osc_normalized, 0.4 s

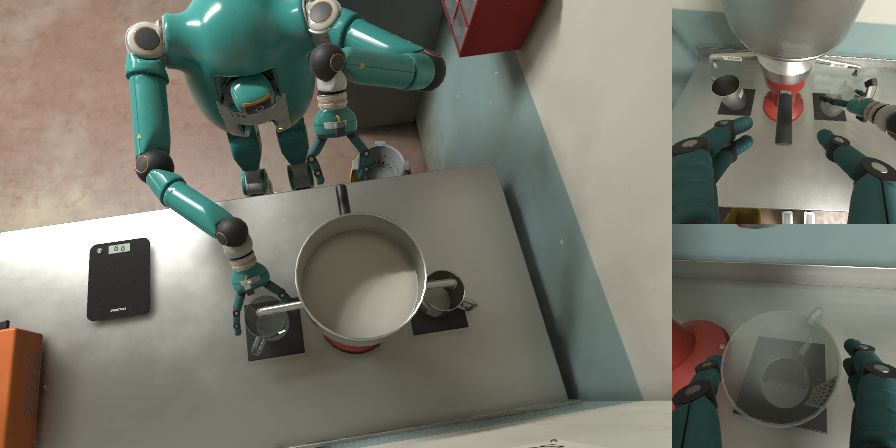R 737 -25 107, 75 16 -64, 20 -98 0, 126, tips 0 -75 146, 12 73 147, -12 75 147. L 502 201 353, 69 0 -72, 1 -100 1, 70, tips 0 45 146, 12 -42 147, -12 -42 147. Camera 964 133 1252, -36 4 -93, 15 99 -1

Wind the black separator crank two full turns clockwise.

[-0.035, -0.007, 0.064, 0.000, 0.000, 0.000, -1.00, 0.000, 0.000, 0.000, 0.000, 0.000, 0.000, 0.000, 0.000, 0.000, 0.000, 0.000, 0.000, 0.000, 0.000, 0.000, -0.03, 0.000, 0.002, 0.000, 0.000, 0.007, 0.001, 0.000, 0.003, 0.001]
